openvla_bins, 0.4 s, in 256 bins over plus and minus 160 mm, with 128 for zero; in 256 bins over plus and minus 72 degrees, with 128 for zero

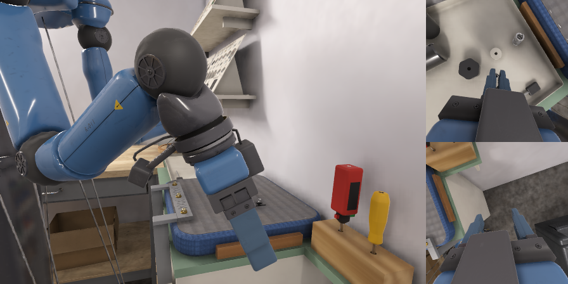R 48 119 301, 41 89 21, 13 17 -98, 64. L -84 94 1185, 51 85 -11, -42 14 -90, 9. Base. Camera 368, 1 -98 -17

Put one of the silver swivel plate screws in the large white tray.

128 128 128 128 128 128 174 112 141 161 126 136 124 0 128 128 128
